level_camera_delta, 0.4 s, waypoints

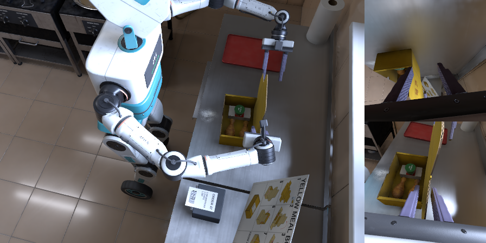R 278 1177 623, 11 70 71, 99 1 -16, 30. L 375 1198 900, -11 69 -71, 99 0 -16, 62. Base. Camera 2185, -2 87 49, 100 2 0

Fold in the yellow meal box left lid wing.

R508490547500500500500 L499500489500500500500 B500500500
